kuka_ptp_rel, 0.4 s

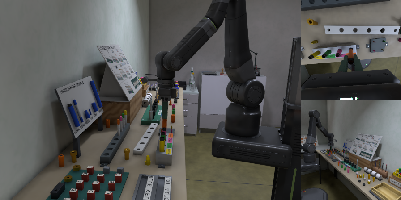R joints -42 22 111 0 47 28, 361 179 136, 0 0 -100, 25 -97 0, 17. Torso joints 443. Base. Camera 54 1136 437, 35 -91 -23, -93 -36 0

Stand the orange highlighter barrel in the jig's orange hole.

PTP_REL {A1 -0.12, A2 0.21, A3 0.65, A4 0.00, A5 -0.86, A6 0.12}
GRIP(12.5)
